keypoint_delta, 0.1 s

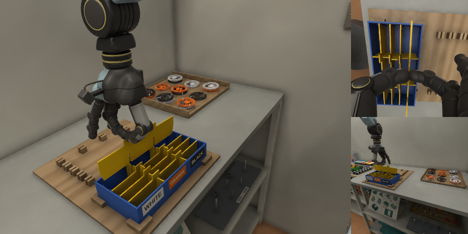R -132 330 498, -3 100 -4, -80 0 60, 0, tips 0 -11 159, 30 95 177, 0 8 161, -30 96 176. Base. Camera 1339, -3 49 87, 100 5 0

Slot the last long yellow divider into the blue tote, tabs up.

R499509501502500498502501498t500518487i500500500m500473479r500500500
